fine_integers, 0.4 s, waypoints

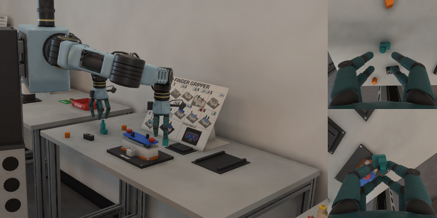R 421 -265 953, 0 -1 -100, -46 -89 1, 12, tips 19 -13 130, 19 15 131, -19 6 128, -19 -6 128. L 314 202 913, 0 0 -100, 27 -96 -1, 37, tips 19 27 131, 19 -27 131, -19 -26 131, -19 26 131. Base. Camera -195 -1597 1422, 41 88 -25, 91 -42 4
42072,-26537,95306,30444,-7455,76,1206,1858,-1343,13044,1857,1483,13058,-1857,562,12778,-1857,-605,12760,31426,20176,91339,-31063,-4344,31,3720,1854,2677,13098,1857,-2663,13106,-1857,-2641,13099,-1857,2648,13125,0,0,0

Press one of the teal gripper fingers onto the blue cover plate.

39602,-15227,98365,25877,-17700,85,0,1858,-446,12743,1857,-14,12459,-1857,-38,12478,-1857,-5,12460,31408,20135,91354,-31073,-4345,24,3710,1854,2685,13097,1857,-2681,13105,-1857,-2648,13093,-1857,2647,13122,-2,43,-2
